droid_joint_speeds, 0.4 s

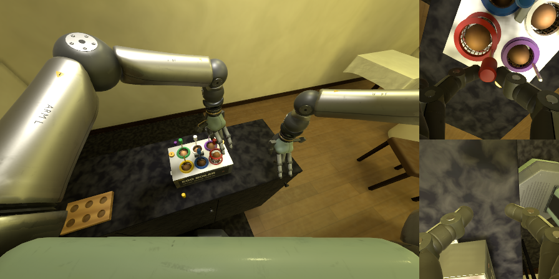R joints 108 51 -126 111 -66 2 -45, 481 -304 1039, 0 -2 -100, -98 -20 0, 34, tips 0 -27 145, 23 101 130, 0 25 147, -23 101 131. L joints 106 4 -113 81 -70 26 28, 529 -24 1109, -12 -5 -99, 75 65 -12, 11, tips 0 14 143, 23 -78 145, 0 -15 146, -23 -78 145. Torso joints 889. Base. Head 0 52. Camera 132 -2 1613, 62 0 -79, 0 -100 0

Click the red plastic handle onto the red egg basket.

[0.00, 0.00, 0.00, 0.00, 0.00, 0.00, 0.00, 0.73, 0.000, 0.000, 0.000, 0.000, 0.000, 0.000, 0.000, 0.000, 0.000, 0.000, 0.000, 0.000, -0.11, -0.02, -0.05, -0.04, 0.07, -0.09, -0.01, 1.00, 0.000, 0.000, 0.000, 0.000, 0.000, 0.000, 0.000, 0.000, 0.000, 0.000, 0.000, 0.000, 0.000, 0.000, 0.000, 0.000, 0.00, 0.00]
